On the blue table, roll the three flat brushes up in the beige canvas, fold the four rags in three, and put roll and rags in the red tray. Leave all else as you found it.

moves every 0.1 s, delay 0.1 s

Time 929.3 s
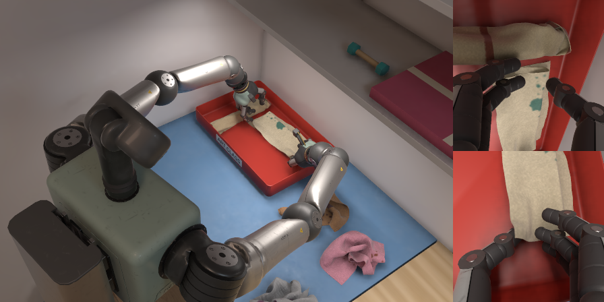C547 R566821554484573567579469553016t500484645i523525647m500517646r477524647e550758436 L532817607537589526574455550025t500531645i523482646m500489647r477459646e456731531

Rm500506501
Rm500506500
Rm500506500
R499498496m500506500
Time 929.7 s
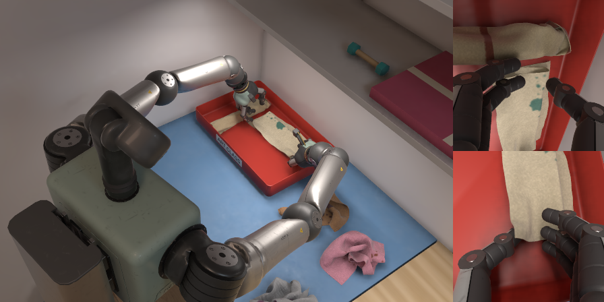C547 R566821554484573567579469553022t500484645i523525647m500524646r477524647e550758436 L532817607537589526574455550025t500531645i523482646m500489647r477459646e456731531

R499498494m500505500
R500498492
R500497492
R500496492
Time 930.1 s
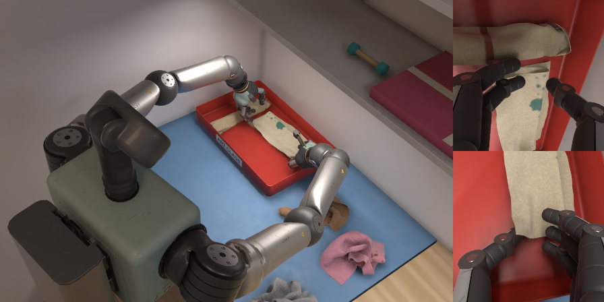C547 R566821552484573567579469553027t500484645i523525647m500529647r477524647e551760433 L532817607537589526574455550025t500531645i523482646m500489647r477459646e456731531

R500497493
R500497493
R500496493
R500495494
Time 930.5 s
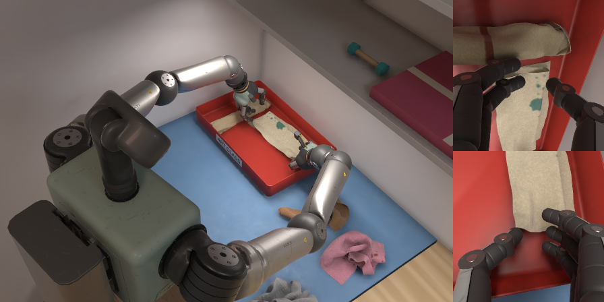C547 R566820549484573567579469553027t500484645i523525647m500529647r477524647e553762430 L532817607537589526574455550025t500531645i523482646m500489647r477459646e456731531

R500495494
R500495494
R500495495
R500495496
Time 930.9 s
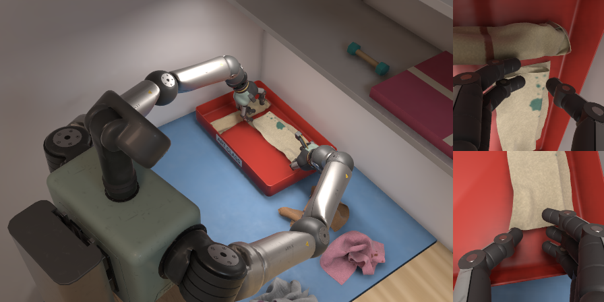C547 R567818548484573567579469553027t500484645i523525647m500529647r477524647e554763428 L532817607537589526574455550025t500531645i523482646m500489647r477459646e456731531

hold
hold
hold
hold
R499492498t500492500i500498500m500493500r500499500e503493502 L498491495501499498500i500489500m500482500r500512500
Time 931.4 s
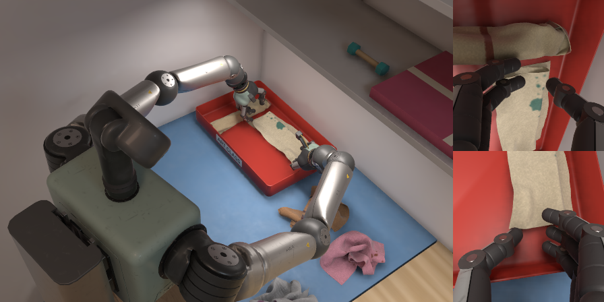C547 R567818547484573567579469553027t500484645i523525647m500529647r477524647e555763428 L532817607537589526574455550025t500531645i523482646m500489647r477459646e456731531

R498485497t500489500i500501500m500497500r500502500 L497482493t500501500i500488500m500481500r500511500
R498478495t500486500i500505500m500502500r500506500 L496473490502499497500i500490500
R498474492t500489500i500507500m500505500r500507500 L498469485503499496500e472474514
R499475490i500505500 L498471484503499495500e473477512
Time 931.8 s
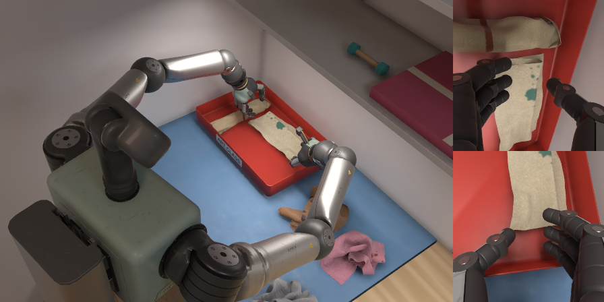C547 R567810546484573567579469553039t500471645i523528647m500528647r477528647e558762425 L531807604541586529571450549043t500532645i523470647m500471647r477469646e443721538

R498479488 L499477481502500496500
R499482485500501499500 L500481478502500496500
R500485482500501498500 L501485474502499496500
R500486478500501497500 L501486470502499496500
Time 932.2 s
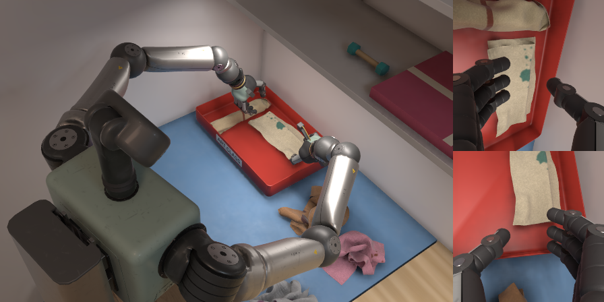C547 R567802540486573567579468552044t500468645i523530647m500530647r477531647e561762420 L531799595546583533567444548044t500532645i523470647m500470647r477469646e432714542

R500487475501501497500 L501488466502500497500
R501489472501502498500 L501489464502500497500
R501490470500502498500 L502490463502499496500
R501491470500501498500 L502492463502499496500
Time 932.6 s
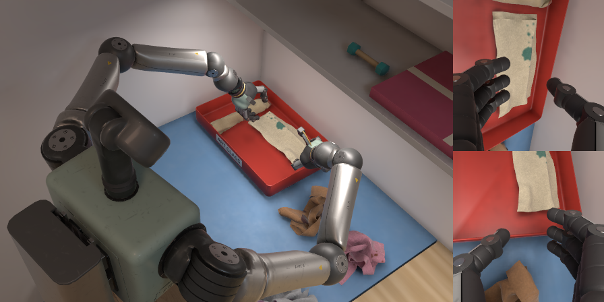C547 R567797529491573568579464549045t500468645i523530647m500530647r477531647e564766409 L532794580550579536564439547044t500532645i523470647m500470647r477469646e425711543

R499492472500501498500 L503493464502500497500e499495499
R499494473499503498500 L503494466502501497500
R498495473499505498500 L502495467502502496500
R497494473499506497500e508497478 L502496467502502496500
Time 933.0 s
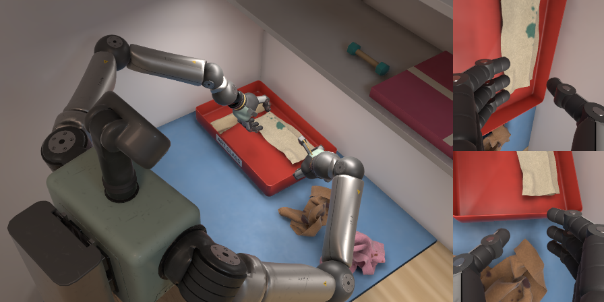C547 R568795517496574568580462546045t500468645i523530647m500530647r477531647e566769399 L534792565554575538561434544044t500532645i523470647m500470647r477469646e424710543

R496495473498506497500e512490478 L502496467502502497500
R496495472498506497500e513487479 L504496466503503497500
R496497472498506498500e511488480 L504497467503503496500
R495497471498506498500e510486480 L504497467502503496500
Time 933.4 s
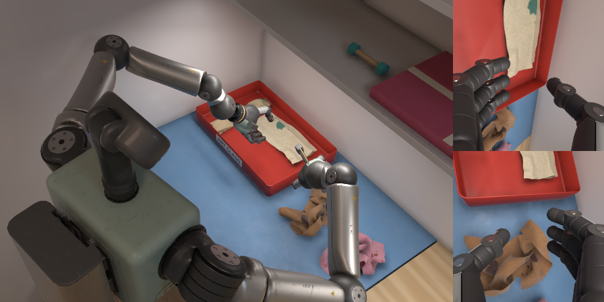C547 R567793505506575566583459539045t500468645i523530647m500530647r477531647e572765389 L536791551559570539559429539044t500532645i523470647m500470647r477469646e425710543

R495497472498506498500e509484483 L503498467502503497500
R495498477498505498500e507487487 L502499473502502497500
R496499483498504499500e506490492 L502499481
R498499491499502499500e504493496 L501499490500501499500
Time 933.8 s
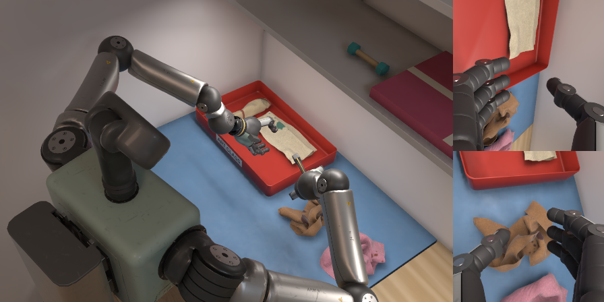C547 R565793494513577563584458533045t500468645i523530647m500530647r477531647e576759382 L537790540563567539557426535044t500532645i523470647m500470647r477469646e428710542

hold
hold
hold
hold
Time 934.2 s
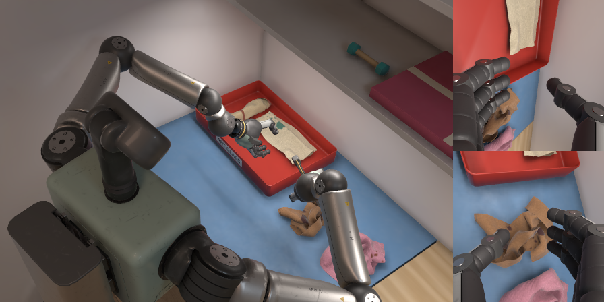C547 R565793494514577563584458533045t500468645i523530647m500530647r477531647e576759381 L537790539564567538557425535044t500532645i523470647m500470647r477469646e428711542

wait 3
R499499501 L500500501
hold
R499500500
hold
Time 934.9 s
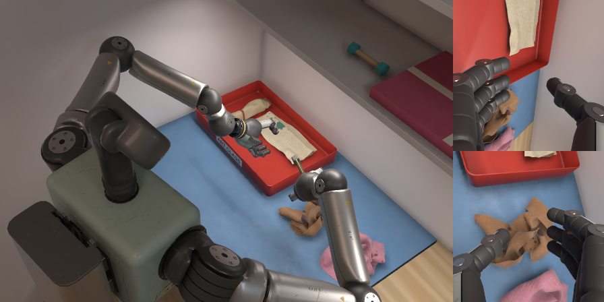C547 R565793494514577563584458533045t500468645i523530647m500530647r477531647e576759382 L538790539564567538557426535044t500532645i523470647m500470647r477469646e428711542

R499499499
hold
R494501499499498499500e501496503
R488506498497496497500e503491506
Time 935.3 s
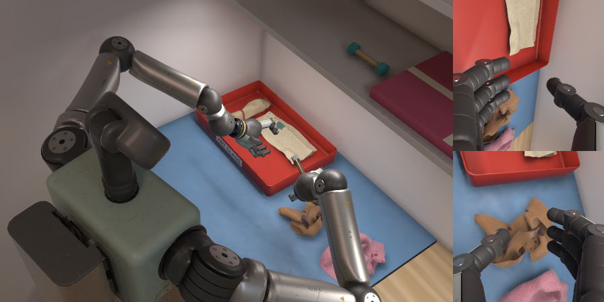C547 R564793494514577562584457535045t500468645i523530647m500530647r477531647e576758382 L538790539564567538557425535044t500532645i523470647m500470647r477469646e428711542

R482511498494494495500e504491511
R476517498492491493500e503490517
R475521499491490492500e504487520
R478523499491489492500e502488522
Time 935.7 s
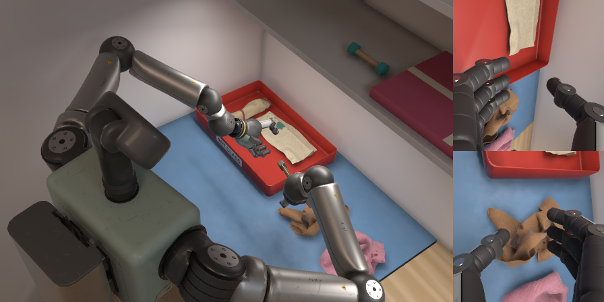C547 R556801493515582556574454549045t500468645i523530647m500530647r477531647e578753388 L538790539564567538557425535044t500532645i523470647m500470647r477469646e428711542

R483524500491490492500e500491522
R487526502491490493500e498493523
R491528504494493495500e496502516
R494530504
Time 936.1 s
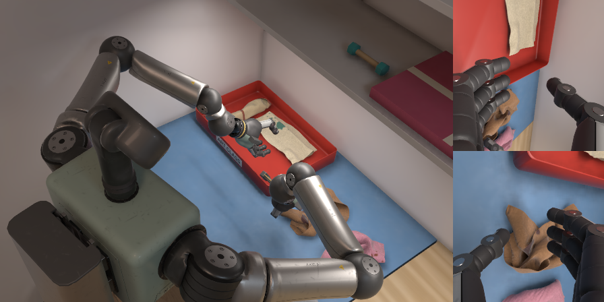C547 R551811494516586548562453563045t500468645i523530647m500530647r477531647e577750395 L538790539564567538557425535044t500532645i523470647m500470647r477469646e428711542

R496527503
R498521501500500500500e493517498
R498511500
R499504499
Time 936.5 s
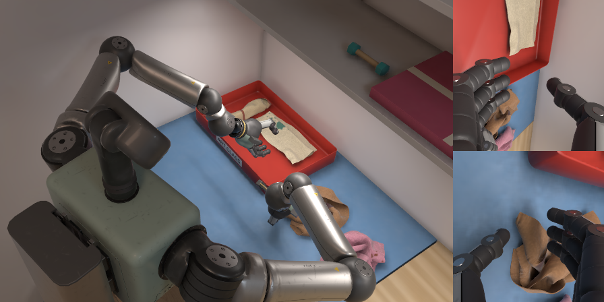C547 R549822495516587547561453564045t500468645i523530647m500530647r477531647e574757396 L538790539564567538557425535044t500532645i523470647m500470647r477469646e428711542

hold
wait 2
R499500500
R499502500
R499503499
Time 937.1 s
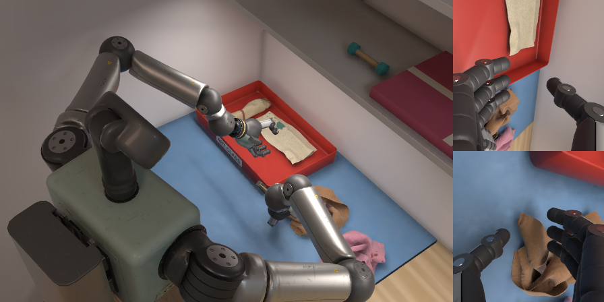C547 R549823496516586548561453564045t500468645i523530647m500530647r477531647e574758396 L538790539564567538557425535044t500532645i523470647m500470647r477469646e428711542

R499502499
R500502499
R500503500
R499503499
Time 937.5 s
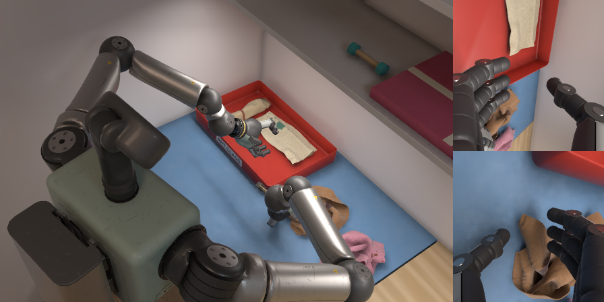C547 R549824496516586548561453564045t500468645i523530647m500530647r477531647e574759395 L538790539564567538557425535044t500532645i523470647m500470647r477469646e428711542

R499503499
R500503499
R500499499
hold
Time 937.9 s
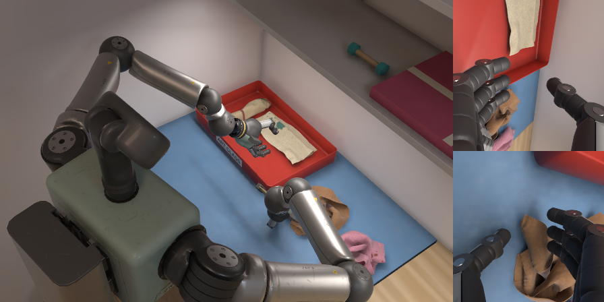C547 R549825495516586548561453564043t500469645i523530647m500530647r477531647e574759395 L538790539564567538557425535044t500532645i523470647m500470647r477469646e428711542

hold
hold
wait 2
Rt500502500i500497500m500498500r500497500
R500500501t500506500i500493500m500494500r500493500
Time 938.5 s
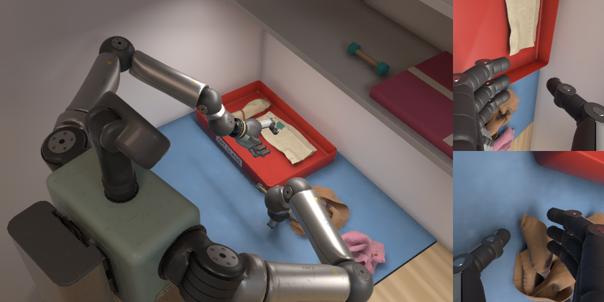C547 R549825495516586548561453564044t500468645i523530647m500530647r477530647e574759395 L538790539564567538557425535044t500532645i523470647m500470647r477469646e428711542

R501500502t500509500i500490500m500491500r500490500
R501500502t500511500i500489500m500489500r500489500
R501500503t500511500i500494500m500489500r500494500
R501500503t500505500i500494500m500495500r500494500
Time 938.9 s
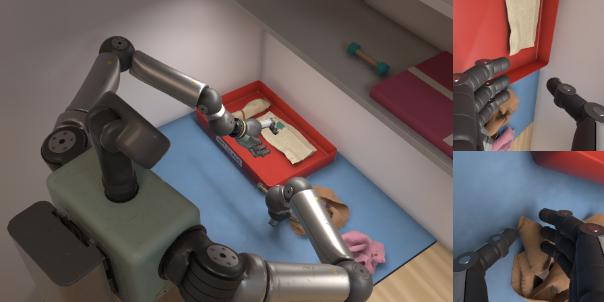C547 R550825497516586547561453564022t500479645i523519647m500519647r477519647e574759396 L538790539564567538557425535044t500532645i523470647m500470647r477469646e428711542

R501500502t500505500i500495500m500496500r500495500
R501500502t500503499i500496499m500498499r500496499
R500501502t500509497i500494498m500495498r500494498
R500501502t500514494i500492497m500492497r500492497
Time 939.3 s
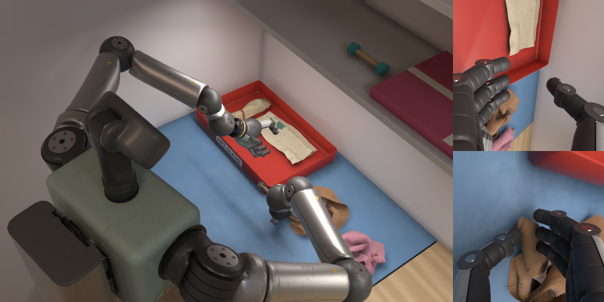C547 R551826498516586548561453564012t500484644i523514646m500514646r477514646e573759396 L538790539564567538557425535044t500532645i523470647m500470647r477469646e428711542

R501501502t500511496i500494498
R501500502t500506498m500496500
R501500502t500501501i500500501m500499501r500500501
Rt500498501i500501501
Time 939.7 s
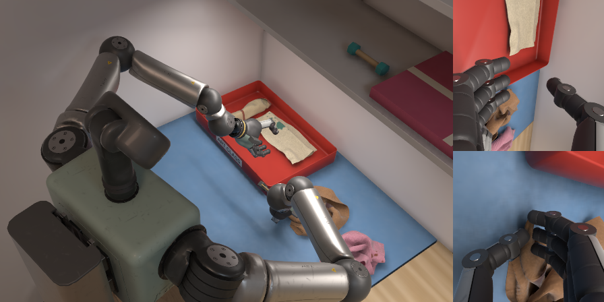C547 R551827499516586548561453564001t500492642i523508645m500511645r477508645e573759397 L538790539564567538557425535044t500532645i523470647m500470647r477469646e428711542

Rt500497502m500499500r500502501
Ri500501501
Rt500497502m500500501r500501501
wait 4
Rt500500501i500503500m500499500r500502500
Rt500504500i500504500m500491497r500504500
Ri500505500r500504500
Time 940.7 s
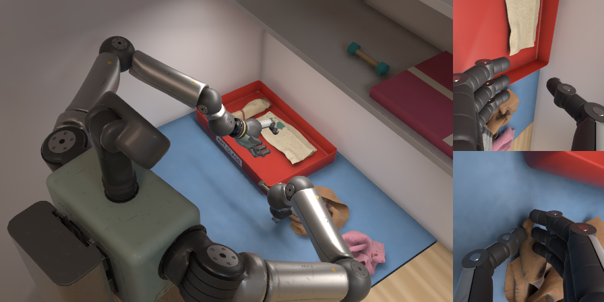C547 R551827499516586548561453564002t500489645i523512646m500508646r477512646e573760397 L538790539564567538557425535044t500532645i523470647m500470647r477469646e428711542

Ri500505500m500492496r500505500
Ri500506500m500492496r500505500
Rr500505500
hold
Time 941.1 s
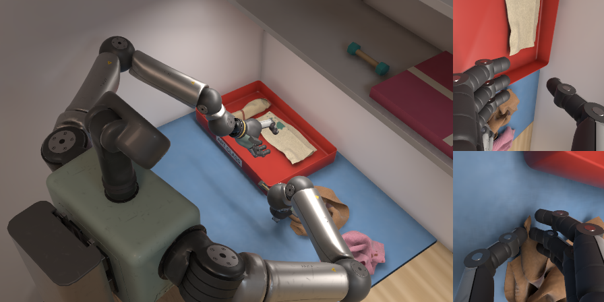C547 R551827499516586548561453564000t500489645i523518646m500507646r477518646e573760397 L538790539564567538557425535044t500532645i523470647m500470647r477469646e428711542

hold
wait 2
R500495499
R500490498
R500484498
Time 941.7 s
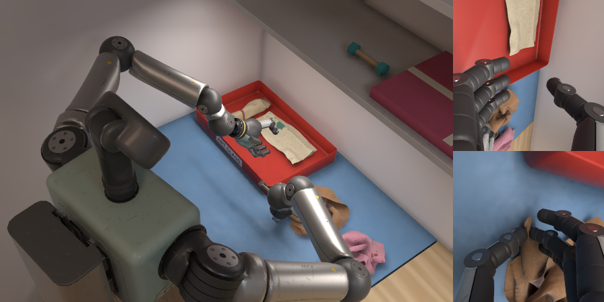C547 R551825499516586548561453564000t500489645i523519646m500507646r477520646e573759397 L538790539564567538557426535044t500532645i523470647m500470647r477469646e428711542

R500481498
R501479497
R502479497501499500500m500492496
R502480496503498501500
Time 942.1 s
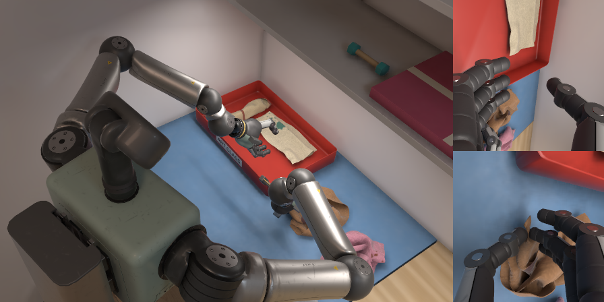C547 R552817498516586548561453564000t500489645i523519646m500507646r477520646e575755397 L538790539564567538557425535044t500532645i523470647m500470647r477469646e428711542

R502479496504497503500
R504479495504497503500
R504479495505497503500e506491483
R504480495505497503500e506491482
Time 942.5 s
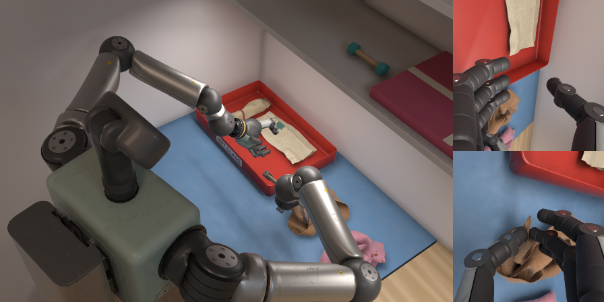C547 R553809497511584553560452564000t500489645i523519646m500507646r477520646e578752390 L538790539564567538557425535044t500532645i523470647m500470647r477469646e428711542

R505480495505497503500
R505480494505497503500
R505482494504497503500
R504485495504497503500
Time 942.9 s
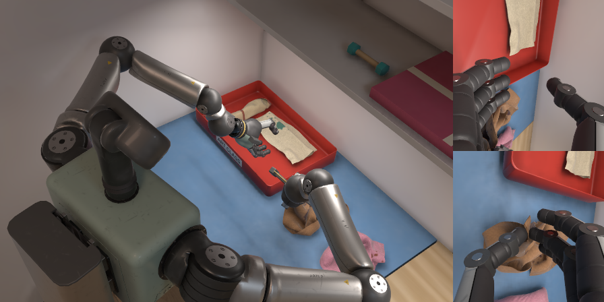C547 R556800495505580560559450563000t500489645i523519646m500507646r477520646e580749382 L538790539564567538557426535044t500532645i523470647m500470647r477469646e428711542

R503489496503498502500
R502494497
R500497499
hold
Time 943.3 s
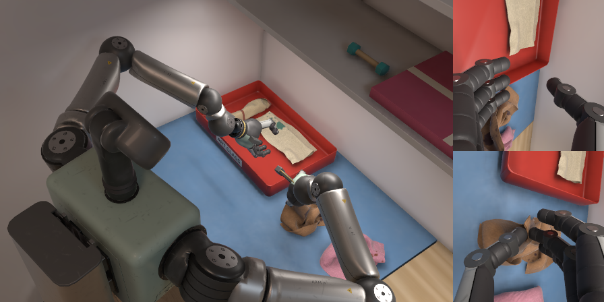C547 R557797494501578562559449563000t500489645i523519646m500507646r477520646e580748379 L538790539564567538557425535044t500532645i523470647m500470647r477469646e428711542

R499499500
hold
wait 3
R499497500
R499494500e500494501 L499500499e502499500
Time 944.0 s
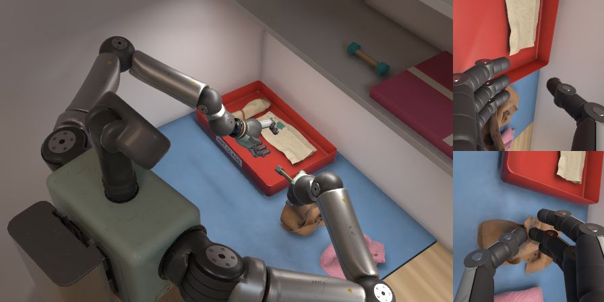C547 R557797494501578562559449563000t500489645i523519646m500507646r477520646e580748379 L538790539564567538557426535044t500532645i523470647m500470647r477469646e428711542

R499491499e500491500 Le503497500
R499489499e500489500 Le503496500
R498488499e500489501 Le503496500
R499485500e500486501 L499500500e503495500
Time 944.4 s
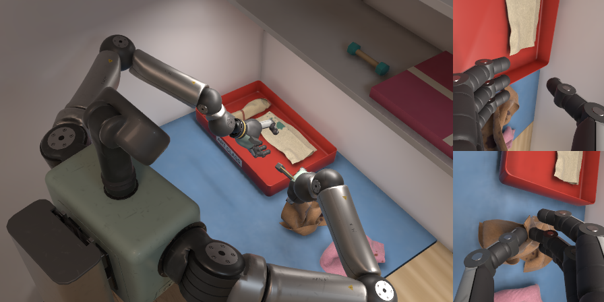C547 R557793494501578562559449563000t500489645i523519646m500507646r477520646e580743379 L538790539564567538557426535044t500532645i523470647m500470647r477469646e428709542

R499483499e500485501 Le503494500
R499481499e500483501 Le504493500
R499481499e500481501 Le504493500
R499479500e500480501 Le505492499
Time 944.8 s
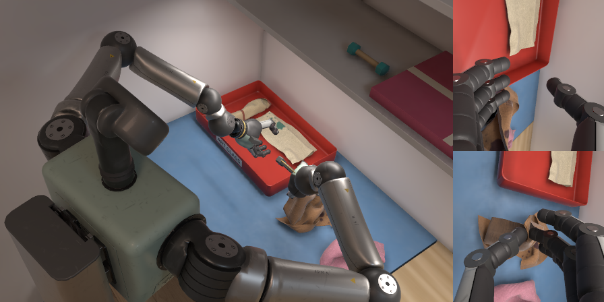C547 R557785494501578562559449563000t500489645i523519646m500507646r477520646e580736379 L538791539564567538557426535044t500532645i523470647m500470647r477469646e430705543

R499478499e500480501 Le505491499
R499478499e500480501 Le505492499
R499477499e500479501 Le505492499
R499477500e500479501 Le505492498
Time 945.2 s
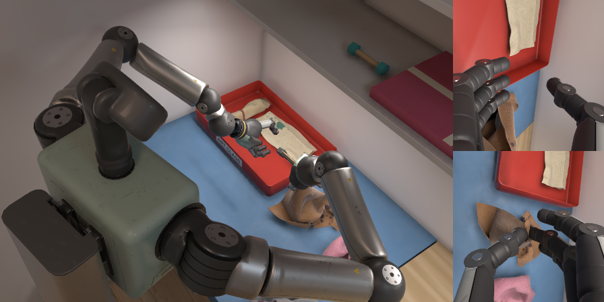C547 R557776494501578562559449563000t500489645i523519646m500507646r477520646e580726379 L538791539564567538557426535044t500532645i523470647m500470647r477469646e431701542

R499478500e500479501 Le506491498
R499479499e500480501 Le506491498
R499480499e500480501 Le506491498
R499481499e500482501 Le506492498
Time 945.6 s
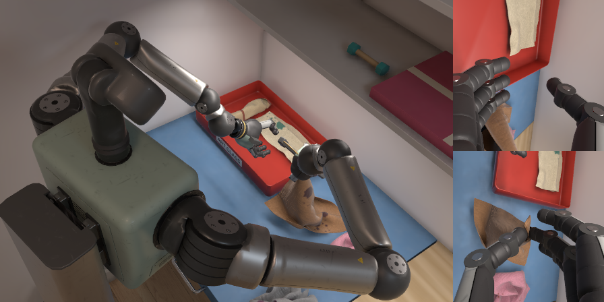C547 R557767494501578562559449563000t500489645i523519646m500507646r477520646e580717379 L538791539564567538557426535044t500532645i523470647m500470647r477469646e433697542

R499482500e500483501 Le505493497
R499484499e500486501 L498499499e505494498
R499487499e500488501 Le504495498
R499489499e500491501 Le503497498
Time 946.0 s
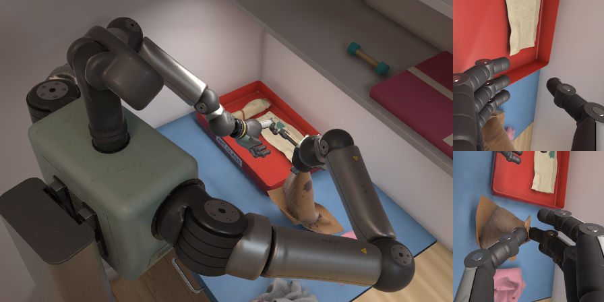C547 R557760494501578562559449563000t500489645i523519646m500507646r477520646e580711379 L538791539564567538557426535044t500532645i523470647m500470647r477469646e435694541

R499491500e500492501 Le503497498
R499494500 L499498500
R499496499
hold
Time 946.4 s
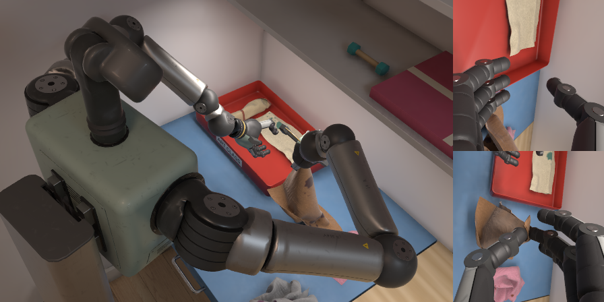C547 R557757494501578562559449563000t500489645i523519646m500507646r477520646e580708379 L538790539564567538557426535044t500532645i523470647m500470647r477469646e435693540

hold
hold
hold
hold
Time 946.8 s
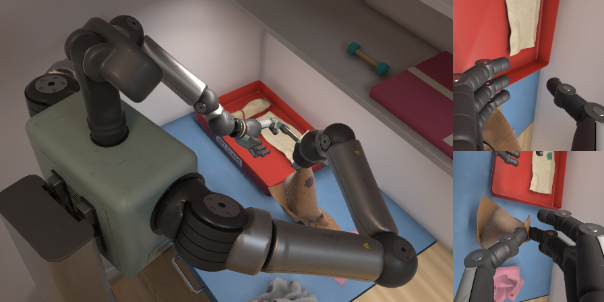C547 R557757494501578562559449563000t500489645i523519646m500507646r477520646e580708379 L538790539564567538557426535044t500532645i523470647m500470647r477469646e435693540

hold
hold
hold
hold
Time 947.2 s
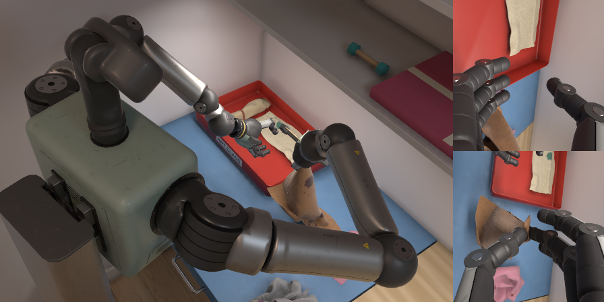C547 R557757494501578562559449563000t500489645i523519646m500507646r477520646e580708379 L538790539564567538557426535044t500532645i523470647m500470647r477469646e435693540

hold
hold
hold
hold
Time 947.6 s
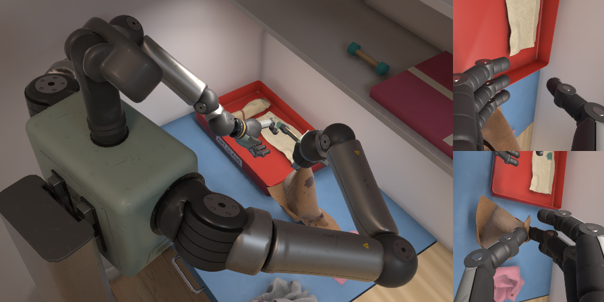C547 R557757494501578562559449563000t500489645i523519646m500507646r477520646e580708379 L538790539564567538557425535044t500532645i523470647m500470647r477469646e435693540

hold
hold
hold
hold
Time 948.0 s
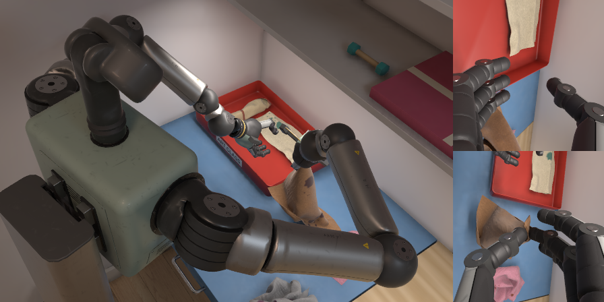C547 R557757494501578562559449563000t500489645i523519646m500507646r477520646e580708379 L538790539564567538557425535044t500532645i523470647m500470647r477469646e435693540

hold
L498498498497499499500t500498500i500502500m500502500r500502500
L497497497493498498500t500497500
L495497497489497496500t500499500i500501500r500501500
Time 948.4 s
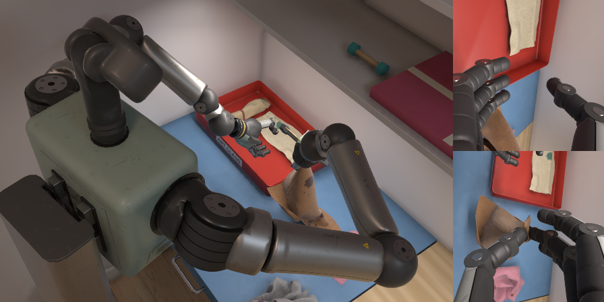C547 R557757494501578562559449563000t500489645i523519646m500507646r477520646e580708379 L538790539564567537555426538043t500531645i523471647m500470647r477470646e434693541

L494497496485496495500t500498500i500502500m500502500r500501500
L494497495484496495500t500499500i500501500m500501500r500501500
L495496495484496495500
L494497496484496495500
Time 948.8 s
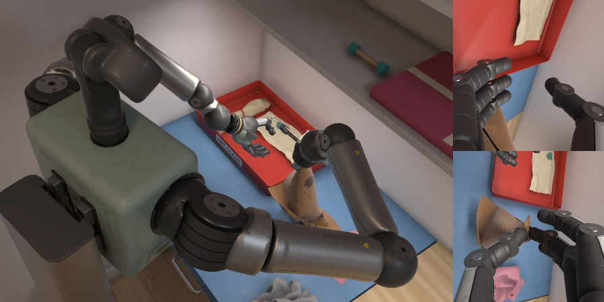C547 R557757494501578562559449563000t500489645i523519646m500507646r477520646e580708379 L536789537567569526548433557040t500529645i523472647m500472647r477471646e426694542

L494497496484496494500
L495498495484496494500e487504501
L496498495484495495500
L495499495484495495500
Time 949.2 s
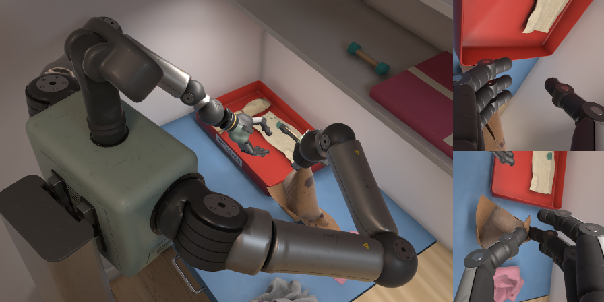C547 R557756494501578562559449563000t500489645i523519646m500507646r477520646e580708379 L534788535572568514538445575040t500529645i523472647m500472647r477472646e419696543

L495499494484496495500
L495498495484496494500
L495499495484496494500
L495500495484496495500
